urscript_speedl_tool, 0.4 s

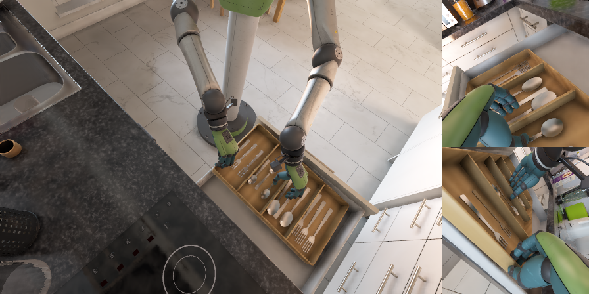R 46 700 298, -24 94 -24, 72 1 -70, 0, tips 15 43 123, 23 56 125, 5 58 125, -12 60 121, -28 54 109. L 267 728 199, -22 97 -9, -72 -10 69, 47, tips 15 -16 124, 21 -78 125, 4 -77 125, -13 -78 121, -28 -80 109. Camera 801, 5 90 44, 100 -6 0

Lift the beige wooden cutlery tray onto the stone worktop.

speedl(in_tool([0.000, 0.000, 0.000, 0.00, 0.00, 0.00]), a=5) # right
rq_move(255) # right
set_thumb([0.000, 0.000, 0.000]) # right
set_index([-0.001, -0.004, -0.001]) # right
set_middle([0.000, 0.000, 0.000]) # right
set_ring([0.000, 0.000, 0.000]) # right
set_little([0.000, 0.000, 0.000]) # right
speedl(in_tool([-0.007, -0.081, -0.110, -0.05, 0.22, 0.10]), a=5) # left
rq_move(132) # left
set_thumb([0.000, 0.000, 0.000]) # left
set_index([0.000, 0.000, 0.000]) # left
set_middle([0.000, 0.000, 0.000]) # left
set_ring([0.000, 0.000, 0.000]) # left
set_little([0.000, 0.000, 0.000]) # left
